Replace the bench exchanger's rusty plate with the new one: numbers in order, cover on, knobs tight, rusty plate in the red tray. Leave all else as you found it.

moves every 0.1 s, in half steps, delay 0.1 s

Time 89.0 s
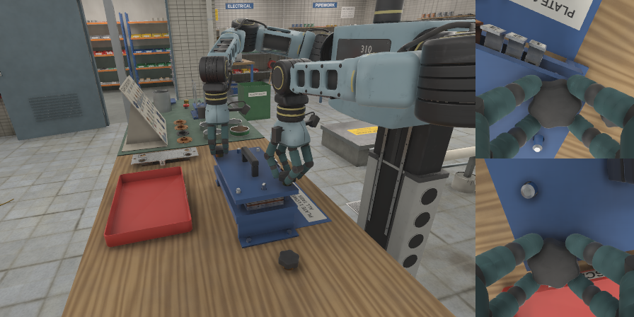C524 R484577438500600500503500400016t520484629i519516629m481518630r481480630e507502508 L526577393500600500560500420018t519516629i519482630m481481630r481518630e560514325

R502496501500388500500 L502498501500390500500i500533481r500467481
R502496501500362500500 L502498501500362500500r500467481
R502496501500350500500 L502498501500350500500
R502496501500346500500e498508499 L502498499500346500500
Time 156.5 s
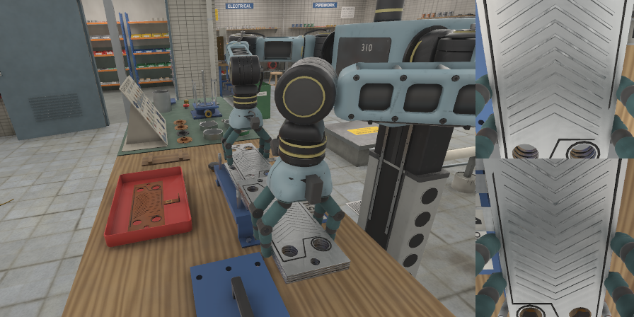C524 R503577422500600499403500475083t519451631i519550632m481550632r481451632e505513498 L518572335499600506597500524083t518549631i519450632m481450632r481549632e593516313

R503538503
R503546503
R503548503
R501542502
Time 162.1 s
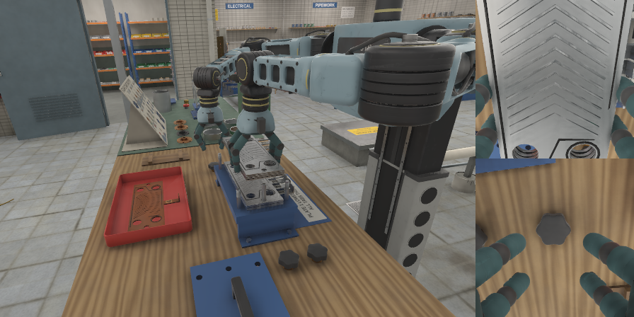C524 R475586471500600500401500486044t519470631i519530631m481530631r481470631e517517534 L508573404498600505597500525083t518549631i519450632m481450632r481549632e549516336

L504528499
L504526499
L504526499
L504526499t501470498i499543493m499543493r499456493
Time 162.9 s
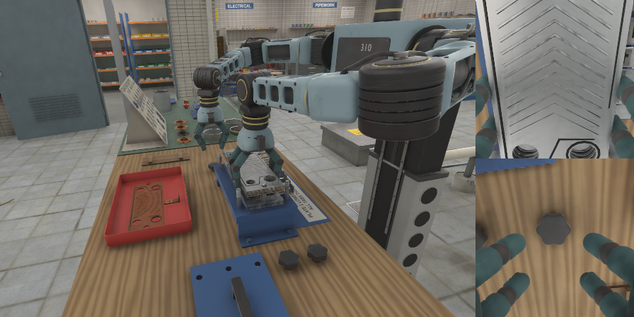C524 R475586471500600500401500486044t519470631i519530631m481530631r481470631e517517534 L508584404499600505597499525083t519549631i519450632m481450632r481549632e549521337

L504520499i499543493m499543493r499456493
Li499543493m499543493r499456493
Li499543493m499543493r499456493
Li499543493m499543493r499456493
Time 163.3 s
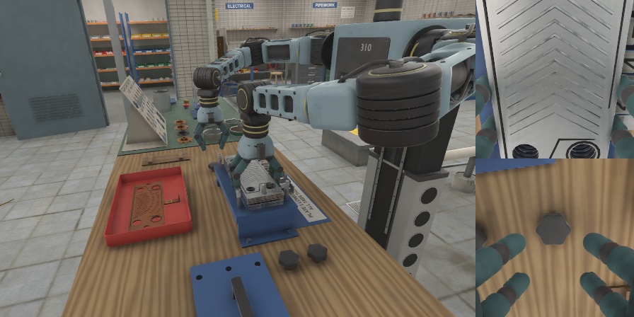C524 R475586471500600500401500486044t519470631i519530631m481530631r481470631e517517534 L508588404499600505597499525083t519549631i519450632m481450632r481549632e549523337

Li499543493m499543493r499456493
Li499543493m499543493r499456493
L502500500500500500500t500485501i499522500m499523500r499477500
Lt500499500i500499500m500499500r500499500
Lt500502500i500498500m500498500r500502500
Lt500504500i500496500m500496500r500504500
L502498499502500500500t500507500i500495500m500495500r500506500
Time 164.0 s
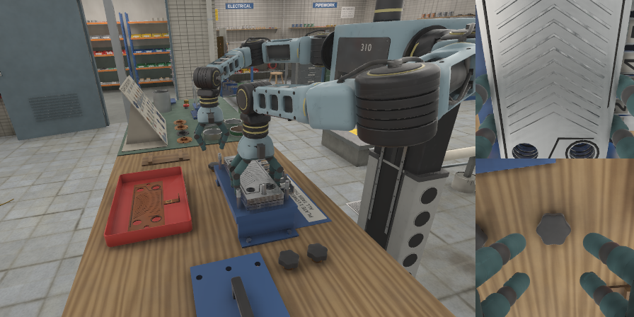C524 R475586471500600500401500486044t519470631i519530631m481530631r481470631e517517534 L508588404499600505597499525087t519551631i519447631m481448631r481551631e549523337

Lt500507500i500495500m500494500r500506500
Lt499503500i500498500m500498500r500503500
hold
L502488499
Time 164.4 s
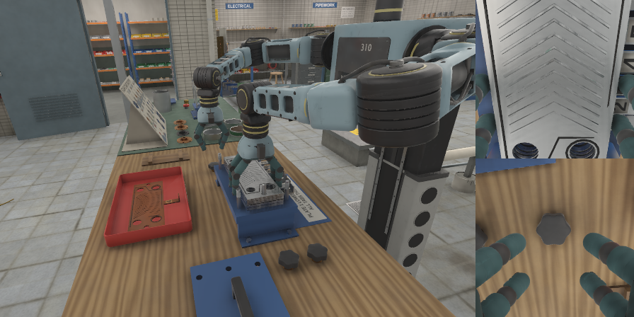C524 R475586471500600500401500486044t519470631i519530631m481530631r481470631e517517534 L508588404499600506597499525099t519558631i519443631m481442631r481557631e549523337

L502468500
L503440497
L500408490
L498408460
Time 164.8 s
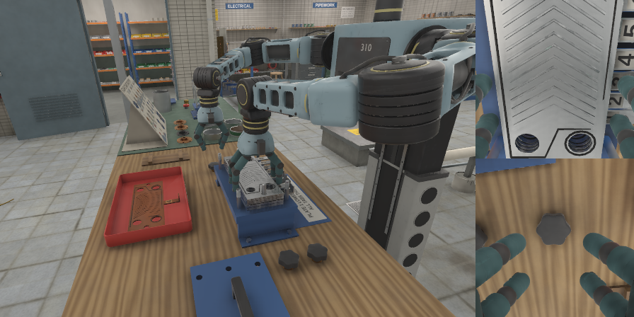C524 R475586471500600500401500486044t519470631i519530631m481530631r481470631e517517534 L508584404499600506597499525098t518557631i519443631m481443631r481557631e550522337

L491432411498500500500
L486464367t500488500i500511500m500511500r500489500
L482486341496500499500e569486437
L480496332496500499500t500488500i500511500m500511500r500489500
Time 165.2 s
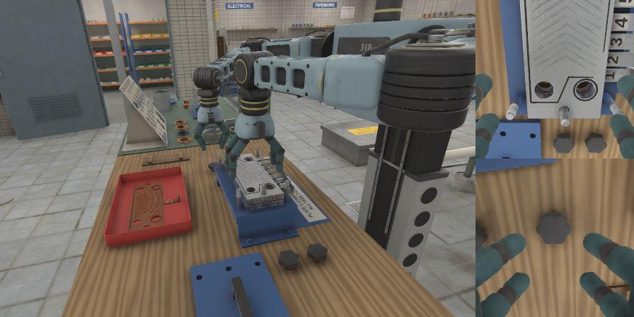C524 R475586471500600500401500486044t519470631i519530631m481530631r481470631e517517534 L506572393499600505597500525094t518555631i519445632m481445631r481555632e555517330

L481498330t500488500i500510500m500511500r500490500
L481500328494500499500t500488500i500511500m500511500r500489500
L481500328t500488500i500511500m500511500r500489500
L481500328494500500500t500488500i500511500m500511500r500489500
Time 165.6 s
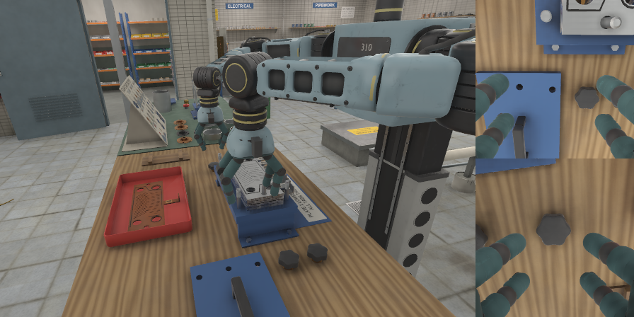C524 R475586471500600500401500486044t519470631i519530631m481530631r481470631e517517534 L503571366500600504597499525064t518538631i519458632m481459632r481542632e567516322

L481500328494500500500t500495500i500511500m500512500r500489500
L482516343t500495500i500506500m500505500r500495500
L485546369i500506500m500506500r500494500
L490570407496500501500t500496500i500505499m500505499r500495499
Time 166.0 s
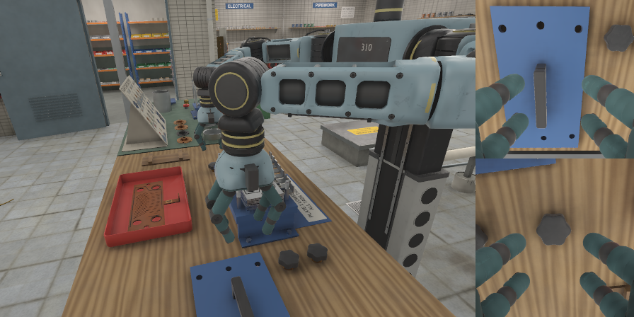C524 R476586471500600500401500486044t519470631i519530631m481530631r481470631e517517534 L499572339500600502597499525043t518529631i519470632m481470632r481530632e573516318

L497580448t500490498i500516496m500517496r500484496
L500566477t500499500i500502500m500502500r500498500
Lt500502500i500499500m500498500r500501500
hold
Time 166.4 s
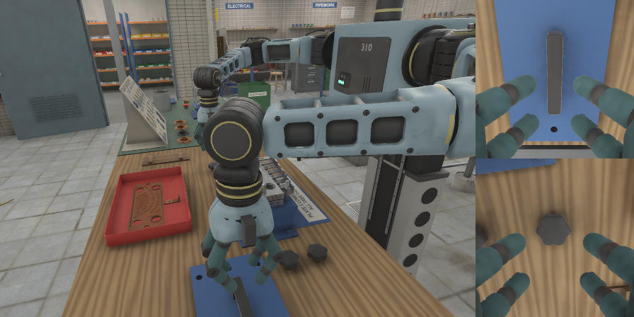C524 R475586471500600500401500486044t519470631i519530631m481530631r481470631e517517534 L498583327500600501597500525026t518521630i519479630m481480630r481521630e574520318

L502504500
hold
hold
L502516500498500500500
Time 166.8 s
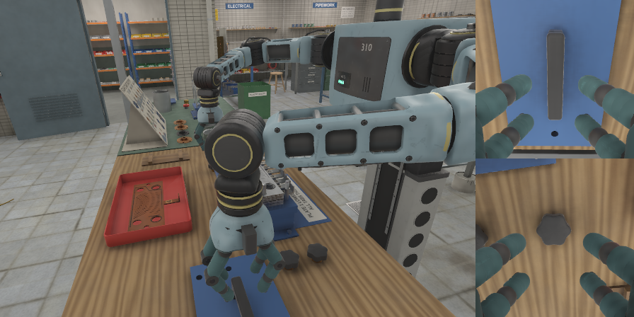C524 R476586471500600500401500486044t519470631i519530631m481530631r481470631e517517534 L498585326500600500597500525035t518526631i519474631m481474631r481526631e574520318

L502532500
L502548500e486510507
L502554500
L504554501
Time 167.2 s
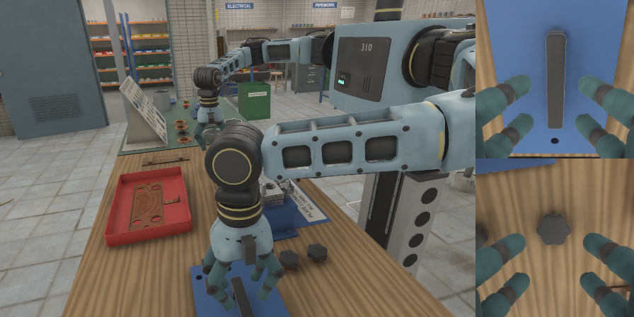C524 R475586471500600500401500486044t519470631i519530631m481530631r481470631e517517534 L498591326500600500597500525036t518526631i519474631m481474631r481526631e573521319

L503550503500500500500
L503534503
hold
hold
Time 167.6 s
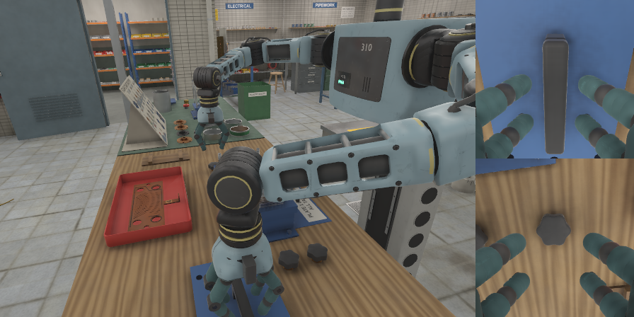C524 R475586471500600500401500486044t519470631i519530631m481530631r481470631e517517534 L498598326500600500597500525036t518526631i519474631m481474631r481526631e572524320

L502500500t500495500i500504500m500504500r500496500
hold
Li500504500m500504500r500496500
Lt500495500i500504500m500504500r500496500
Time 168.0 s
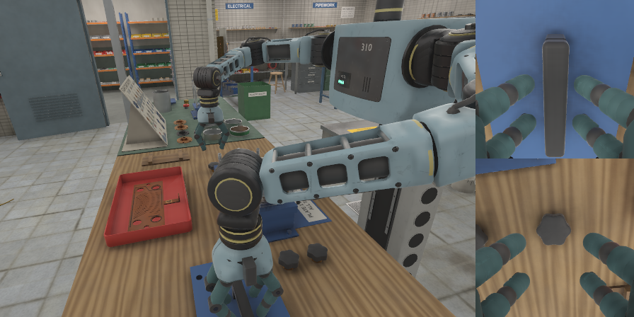C524 R476586471500600500401500486044t519470631i519530631m481530631r481470631e517517534 L498599326500600500597500525029t518522631i519477631m481477631r481523631e572524320

Li500504500m500504500r500496500
Lt500495500i500504500m500504500r500496500
Lt500495500i500504500m500504500r500496500
Lt500495500i500504500m500504500r500496500
